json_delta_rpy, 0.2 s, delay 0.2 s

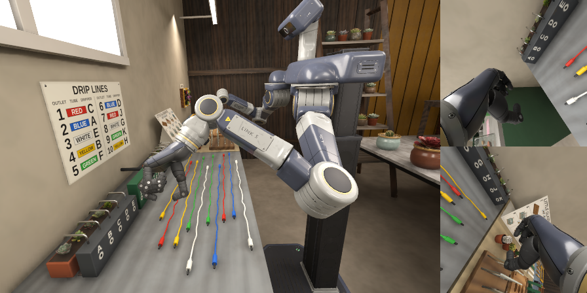R 467 -439 194, -1 -51 -86, 100 0 -1, 23, tips 16 17 108, 18 66 108, 6 44 74, -10 40 66, -22 39 60. L 495 441 203, 0 51 -86, -100 0 0, 23, tips 16 -17 108, 17 -67 108, 6 -44 74, -10 -40 66, -22 -38 60. Base. Camera 347 846 458, 3 -95 -30, -100 -2 -4

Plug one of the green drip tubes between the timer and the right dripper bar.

{"right": {"position": {"x": 2.2, "y": -0.5, "z": -1.1}, "rotation": {"roll": -0.5, "pitch": -0.2, "yaw": 0.0}, "grip": 0.10, "thumb": {"thumb_x": -0.5, "thumb_y": 1.0, "thumb_z": -2.2}, "index": {"index_x": 1.0, "index_y": -6.5, "index_z": -3.0}, "middle": {"middle_x": -0.1, "middle_y": 0.5, "middle_z": -2.5}, "ring": {"ring_x": 0.2, "ring_y": 0.7, "ring_z": -2.7}, "little": {"little_x": 0.8, "little_y": 0.0, "little_z": -2.1}}, "left": {"position": {"x": -0.2, "y": 0.2, "z": -2.3}, "rotation": {"roll": 0.7, "pitch": 0.0, "yaw": -0.2}, "grip": 0.10, "thumb": {"thumb_x": -0.5, "thumb_y": -0.1, "thumb_z": -1.4}, "index": {"index_x": 0.6, "index_y": 7.7, "index_z": -2.9}, "middle": {"middle_x": 0.0, "middle_y": 0.2, "middle_z": -2.4}, "ring": {"ring_x": 0.0, "ring_y": -0.4, "ring_z": -1.5}, "little": {"little_x": 0.8, "little_y": -1.0, "little_z": -1.9}}}
